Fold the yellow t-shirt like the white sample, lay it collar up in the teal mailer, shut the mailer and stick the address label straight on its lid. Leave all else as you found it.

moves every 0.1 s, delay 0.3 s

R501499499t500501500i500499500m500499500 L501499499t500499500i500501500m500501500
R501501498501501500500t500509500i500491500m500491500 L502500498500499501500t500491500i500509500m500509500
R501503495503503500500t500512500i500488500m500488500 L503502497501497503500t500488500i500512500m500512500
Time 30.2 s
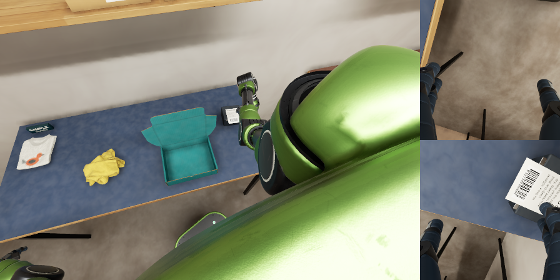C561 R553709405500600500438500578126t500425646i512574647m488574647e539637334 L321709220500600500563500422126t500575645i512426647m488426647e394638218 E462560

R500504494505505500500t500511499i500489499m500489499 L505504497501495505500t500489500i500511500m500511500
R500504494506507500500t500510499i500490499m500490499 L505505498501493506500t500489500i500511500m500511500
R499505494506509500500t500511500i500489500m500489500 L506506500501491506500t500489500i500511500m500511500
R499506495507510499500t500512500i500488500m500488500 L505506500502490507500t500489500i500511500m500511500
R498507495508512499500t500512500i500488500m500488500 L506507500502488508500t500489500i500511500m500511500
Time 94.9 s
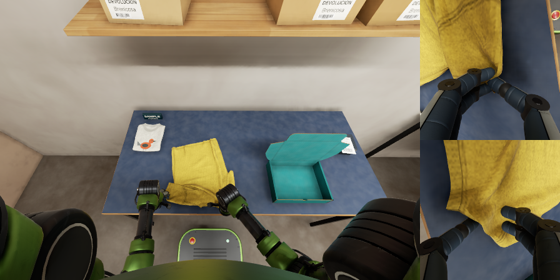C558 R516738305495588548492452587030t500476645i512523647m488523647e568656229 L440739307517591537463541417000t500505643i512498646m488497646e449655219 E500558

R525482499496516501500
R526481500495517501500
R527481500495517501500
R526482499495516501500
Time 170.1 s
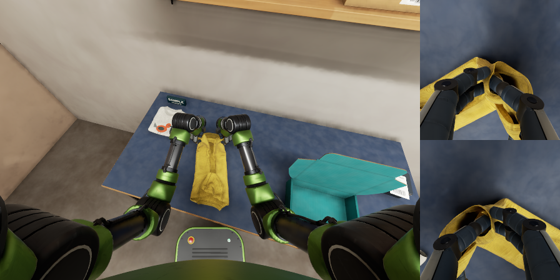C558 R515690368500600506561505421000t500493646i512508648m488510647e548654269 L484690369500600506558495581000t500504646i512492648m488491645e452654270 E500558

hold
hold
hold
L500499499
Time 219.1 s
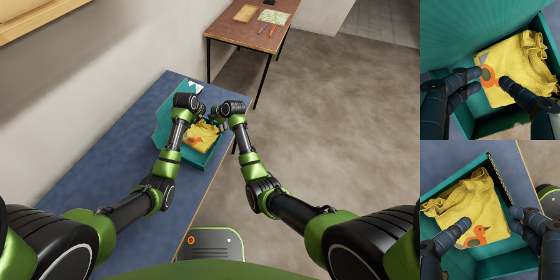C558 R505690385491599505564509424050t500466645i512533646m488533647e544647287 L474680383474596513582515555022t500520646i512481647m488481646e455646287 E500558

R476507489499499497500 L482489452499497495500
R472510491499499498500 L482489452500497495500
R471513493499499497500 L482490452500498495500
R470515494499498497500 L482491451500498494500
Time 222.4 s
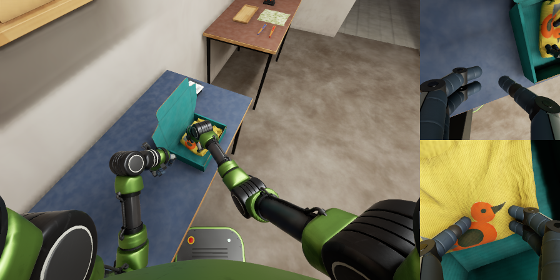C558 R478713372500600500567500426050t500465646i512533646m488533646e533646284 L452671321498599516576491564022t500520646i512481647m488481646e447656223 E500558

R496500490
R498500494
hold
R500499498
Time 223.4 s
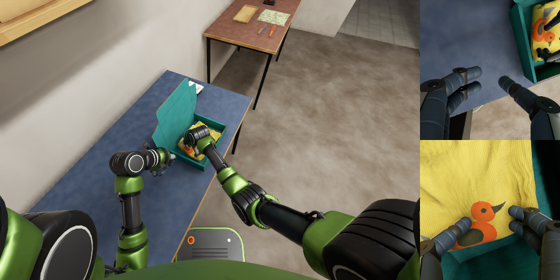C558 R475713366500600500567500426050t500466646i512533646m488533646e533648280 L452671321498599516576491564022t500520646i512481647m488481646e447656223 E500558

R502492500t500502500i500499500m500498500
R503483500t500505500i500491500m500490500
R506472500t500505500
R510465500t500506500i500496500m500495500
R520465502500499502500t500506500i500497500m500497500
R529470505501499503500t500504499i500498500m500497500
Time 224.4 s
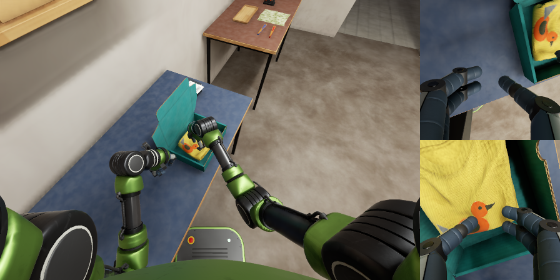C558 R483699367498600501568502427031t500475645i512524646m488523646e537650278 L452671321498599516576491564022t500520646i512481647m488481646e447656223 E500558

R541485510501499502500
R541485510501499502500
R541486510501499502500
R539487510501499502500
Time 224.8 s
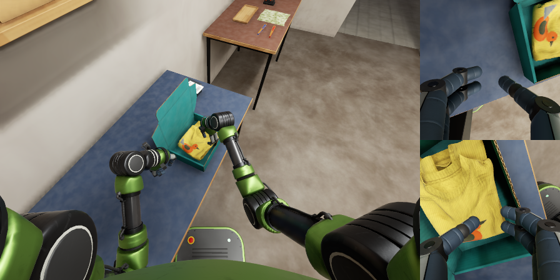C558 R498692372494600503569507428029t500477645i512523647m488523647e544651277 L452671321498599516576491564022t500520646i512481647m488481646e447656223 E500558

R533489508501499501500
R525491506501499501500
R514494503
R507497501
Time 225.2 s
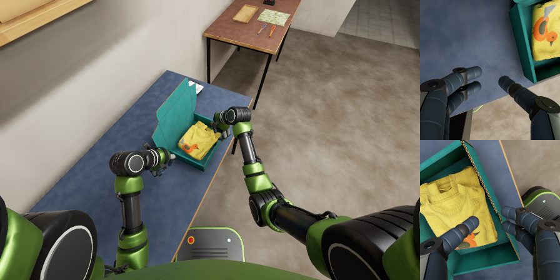C558 R511688376491600504570509429029t500477645i512523647m488523647e547651278 L452671321498599516576491564022t500520646i512481647m488481646e447656223 E500558

hold
hold
hold
L502500505500499501500t500504500i500496500m500496500
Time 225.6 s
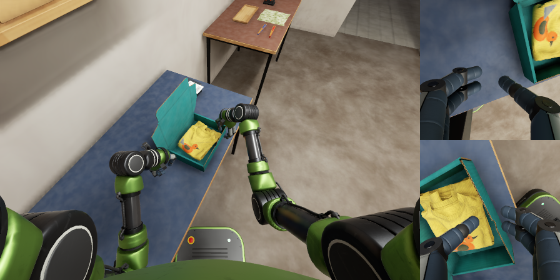C558 R516686377490599504570510430029t500477645i512523647m488523647e549651279 L452671321498599516576491564022t500520646i512481647m488481646e447656223 E500558

L503501511499499502500
L505503519499498504500
L506505525498498505500
L508507531498497505500
L508508534498497506500
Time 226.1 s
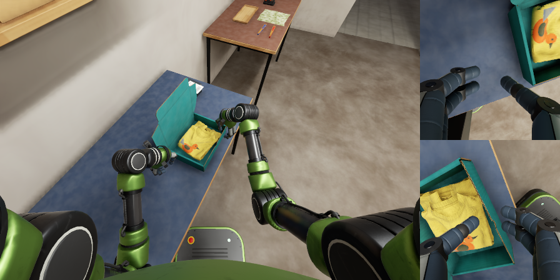C558 R516686377491599504570510430029t500477645i512523647m488523647e549651280 L453672324497599516576492565029t500524646i512478647m488478646e446656225 E500558

L509510536498497507500
L509511536498497507500
L509513536498496507500
L509515536498496508500
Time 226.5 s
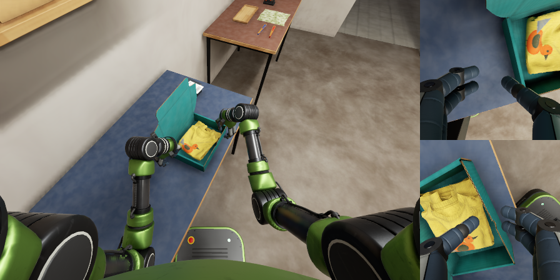C558 R516686377491599504570510430029t500477645i512523647m488523647e549651279 L455675335489599512574500567030t500524646i512477647m488477646e445658237 E500558

L509517535498496508500
L509518533499496507500
L508520532500496506500
L507522530501496506500
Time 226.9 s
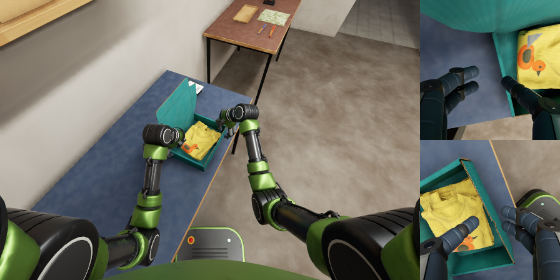C558 R516686377491599504570510430029t500477645i512523647m488523647e549651279 L457680348480598508570509571030t500524646i512477647m488477646e446658250 E500558

L507525529501496506500
L507527527501496505500
L507529525501496505500
L505529521501496506500
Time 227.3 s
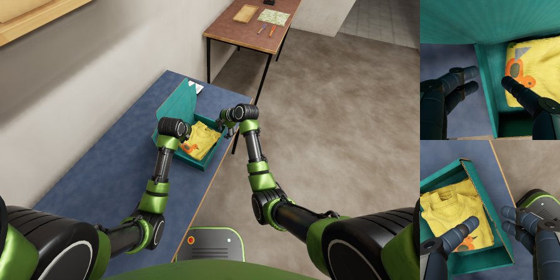C558 R516686377491599504570510430029t500477645i512523647m488523647e549651279 L460687360471596506566515574030t500524646i512477647m488477646e448656261 E500558

L503521513
L502510505501498502500
hold
hold
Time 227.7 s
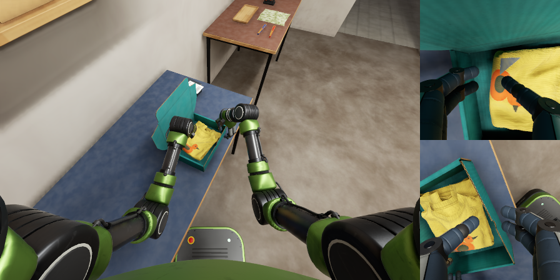C558 R516686377491599504570510430029t500477645i512523647m488523647e549651279 L461698368464593504560520577030t500524646i512477647m488477646e451654268 E500558

hold
L499506500
L499513501
L499520501500500501500
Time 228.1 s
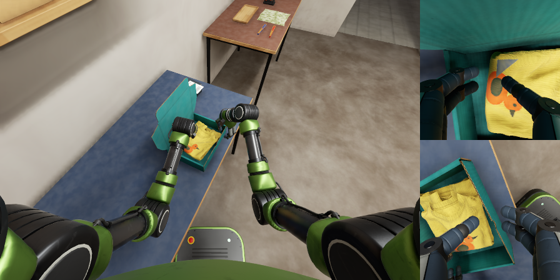C558 R516686377490599504570510430029t500477645i512523647m488523647e549651279 L462699369464593504559520578030t500524646i512477647m488477646e452654269 E500558

L500522500
L500524500
L499524501
L499523501
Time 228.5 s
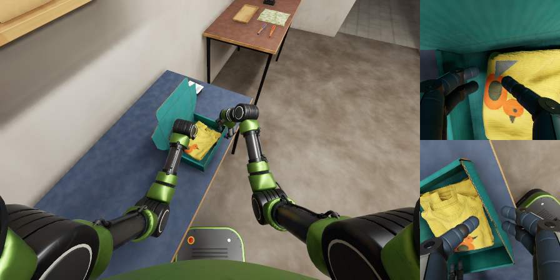C558 R516686377490599504570510430029t500477645i512523647m488523647e549651279 L462704370463593504559520578030t500524646i512477647m488477646e452654269 E500558

L499519501
L500512500
hold
hold
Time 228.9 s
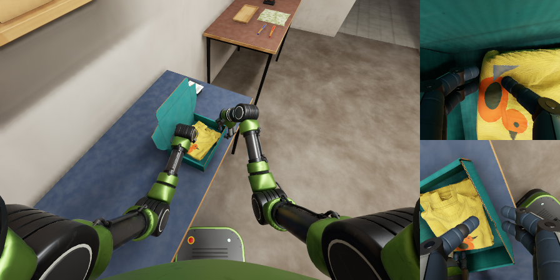C558 R516686377490599504570510430029t500477645i512523647m488523647e549651279 L461713370463593504559520578030t500524646i512477647m488477646e452654270 E500558

hold
Lt500504501
Lt500505501
Lt500498501i500505500m500505500
hold
Lt500497501i500505500m500505500
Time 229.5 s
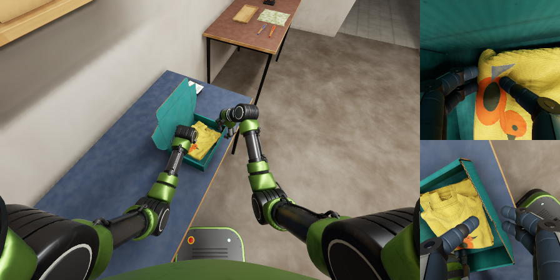C558 R516686377490599504570510430029t500477645i512523647m488523647e549651279 L462714371463593505559519578027t500521644i512477647m488477646e452654270 E500558

Lt500497501i500505500m500505500
Lt500496501i500505500m500505500
Lt500496500i500505500m500505500
Lt500495500i500505500m500505500
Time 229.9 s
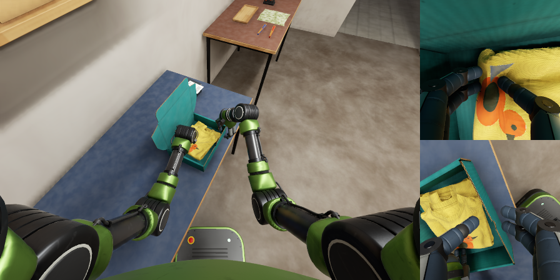C558 R515686377490599504570510430029t500477645i512523647m488523647e549651279 L462714371463593505559519578019t500518645i512482647m488482647e452654270 E500558

Lt500495500i500505500m500505500
Li500506500m500506500
Lt500501500i500506499m500506499
Li500506499m500507499
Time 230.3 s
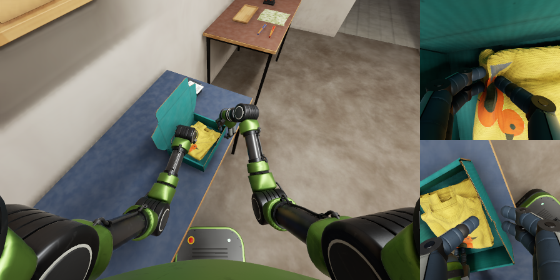C558 R516686377490599504570510430029t500477645i512523647m488523647e549651279 L462714371463593505559519578010t500514645i512487647m488487647e452654270 E500558

Li500506500m500508499
Li500506500
Li500506499m500508498
hold
Lt500495498i500505497m500507497
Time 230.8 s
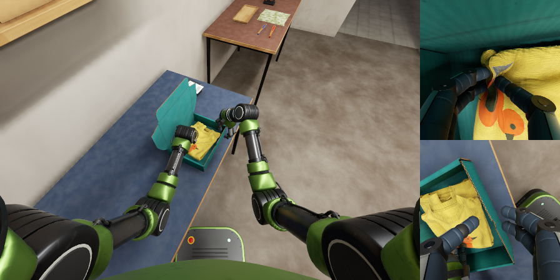C558 R516686377490599504570510430029t500477645i512523647m488523647e549651279 L462714371463593505559519578006t500515645i512492647m488490648e452654270 E500558

Lt500491497i500508496m500509496
Lt500489496i500510496m500511495
Li500509496
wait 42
L499500498499499501500
L499497498498499501500
L500493497497499501500
L500490496497498502500
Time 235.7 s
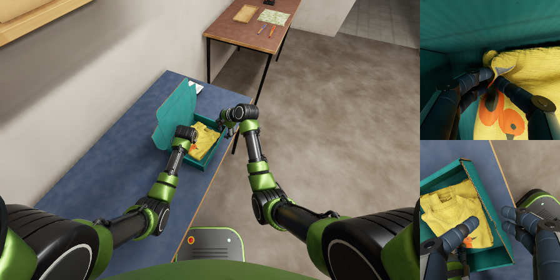C558 R516686377490599504570510430029t500477645i512523647m488523647e549651279 L461714371463593505559520578002t500514645i512495647m488494648e452654270 E500558

L500490494496497502500
L500491491496497503500
L500493489496497503500
L500496488496496503500
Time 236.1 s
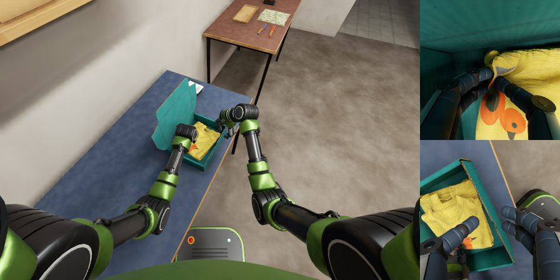C558 R516686377490599504570510430029t500477645i512523647m488523647e549651279 L461713370462592502558523578002t500514645i512495647m488495647e452653271 E500558

L499498487496496502500
L499499488497497502500
L499499489498498502500
L500499491498498502500
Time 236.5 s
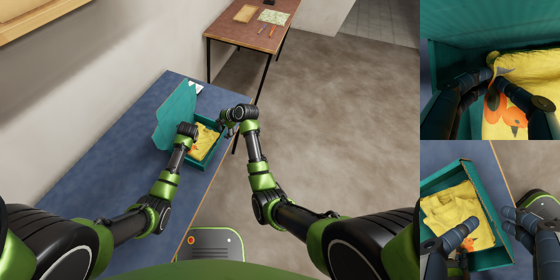C558 R516686377490599504570510430029t500477645i512523647m488523647e549651279 L461710367459591496554528580001t500514645i512495647m488495647e453653271 E500558

L500499494
hold
hold
hold
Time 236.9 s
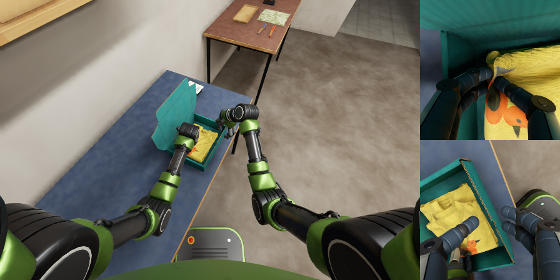C558 R516686377490599504570510430029t500477645i512523647m488523647e549651279 L461710363457590491550532580001t500514645i512495647m488495647e453654270 E500558

hold
Rt500494500i500506500m500506500 L501501500
Rt500485500i500514500m500514500 L503503502
Rt500478500i500521500m500521500 L504504503
Rt500475500i500525500m500525500 L504504504
Rt500479500i500522500m500522500 Lt500493498i500504497m500504497
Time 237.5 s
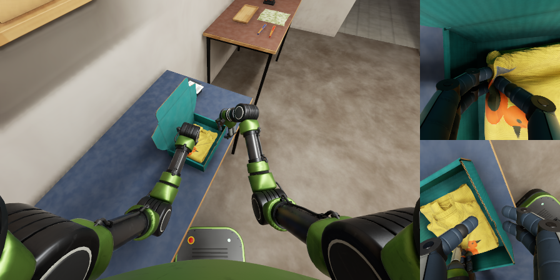C558 R516686377490599504570510430036t500473645i512526647m488526647e549651279 L461710362456589490550533580001t500514645i512495647m488495647e453653270 E500558

Lt500499500i500496499m500496499
Lt500503501i500490500m500490500
Lt500504501i500490500m500490500
Lt500504501i500492500
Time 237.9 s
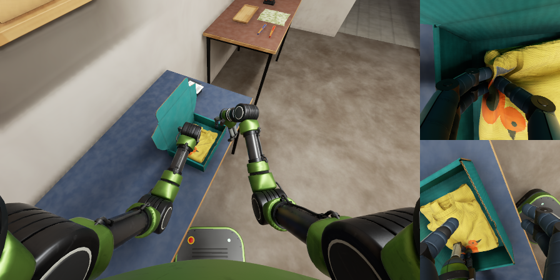C558 R516686377490599504570510430091t500445646i512553647m488553647e549651279 L462712364456589490550533580002t500513645i512494647m488494647e454653272 E500558

Lt500502500i500496500m500497500
Li500499500
hold
hold
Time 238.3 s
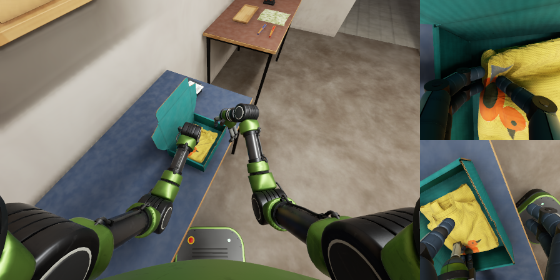C558 R516686377490599504570510430097t500442646i512557647m488557647e549651279 L462712364456589490550533580015t500517646i512484646m488484647e454653272 E500558

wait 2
L500498499501500499500
R499499499500498499500 L501491500502501498500
R498499499500497499500 L501482501503502497500
R497499500500495499500 L501470501505503496500
R496500501500494499500 L501461499505504495500
R492500502500494498500 L499457490505506492500
R487501503500493498500 L497457481503508490500
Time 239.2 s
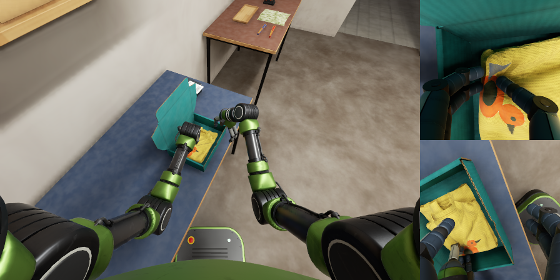C558 R515686377491600504572509431097t500442646i512557647m488557647e549651279 L463709364458590492551530580016t500517645i512484647m488484647e453653271 E500558

R483502504500493498500 L494461471502508490500
R480504505500494499500 L492463465501508491500
R478504506500495499500 L491467461501507491500
R477505506500495499500 L490469459501507492500
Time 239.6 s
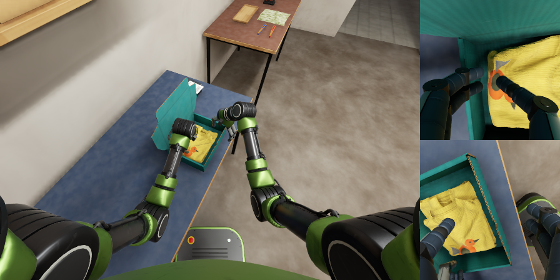C558 R513686378493600503577508436098t500442646i512557647m488557647e548650281 L463695362466594501559521578016t500517645i512484647m488484647e451655265 E500558

R474507506500494498500 L489472457501507491500
R472509507500494498500 L488475456501507491500
R468513508499494498500 L487478455503506491500
R465518510499494498500 L486480455504505491500
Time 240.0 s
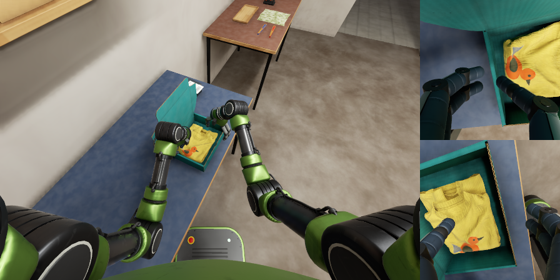C558 R505688380494600502581506442098t500442646i512557647m488557647e545648286 L461683349477597506568512573016t500517645i512484647m488484647e447657254 E500558

R464523510499494497500 L486483457504504492500
R466525509499494497500 L487487461504503493500
R472522507500495498500 L489492469503503494500
R479517505500496499500 L492496477502502496500
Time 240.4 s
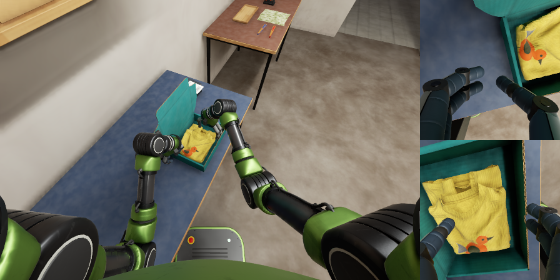C558 R495693383497600501586503448098t500442646i512557647m488557647e539644292 L457675334489599511574501567016t500517645i512484647m488484647e445658238 E500558

R488510502 L496498487501501498500
R495504501
hold
L501500499500500500500
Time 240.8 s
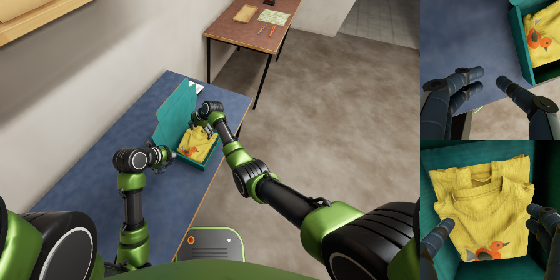C558 R484701386500600500589500454098t500442646i512557647m488557647e533638299 L453671322497599516576492564016t500517645i512484647m488484647e447656225 E500558

hold
R501500499
R500506499500498500500
R499513498500496500500
R498519498500495500500
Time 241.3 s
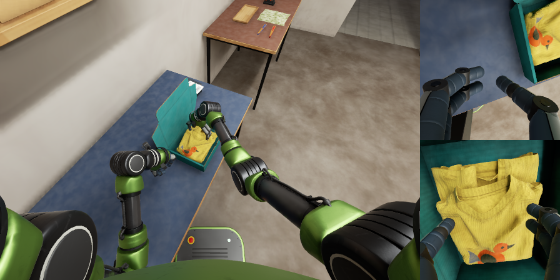C558 R482703386500600500589500455098t500442646i512557647m488557647e532637299 L452671321498599516576491564016t500517645i512484647m488484647e447656223 E500558

R497522498500494500500
R498522498500494500500
R498519499500495501500 L500499499
R499513498
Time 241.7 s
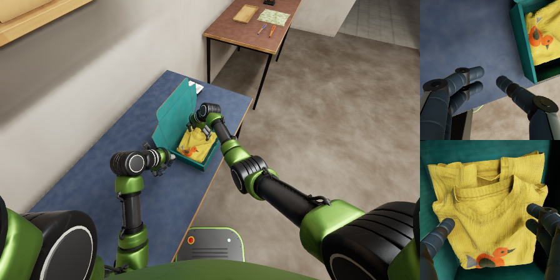C558 R482706386500600500591500458098t500442646i512557647m488557647e532636301 L452671321498599516576491564016t500517645i512484647m488484647e447656223 E500558

R500505499501498500500
hold
hold
hold
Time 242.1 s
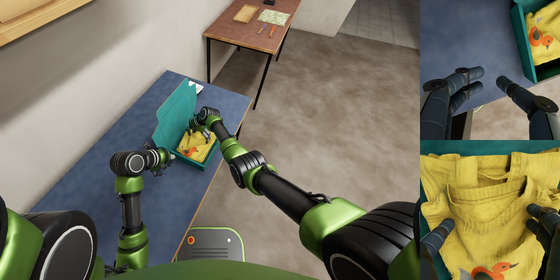C558 R481714386500600499593500464098t500442646i512557647m488557647e530633304 L452671321498599516576491564016t500517645i512484647m488484647e447656223 E500558

hold
R502500501500501500500
R504500504500502500500
R506499507500503500500m500500499
R507499509500504501500
